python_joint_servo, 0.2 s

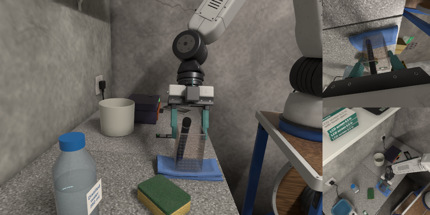R joints -21 17 131 44 37 -118, 618 216 877, -9 41 -91, -98 -21 0, 64. Camera 603 682 1079, 18 -94 -28, -98 -20 4
arm.servo_j([-0.367, 0.295, 2.278, 0.763, 0.644, -2.056])
arm.gripper.move(0.064)

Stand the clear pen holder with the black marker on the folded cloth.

arm.servo_j([-0.366, 0.306, 2.281, 0.777, 0.633, -2.074])
arm.gripper.move(0.061)
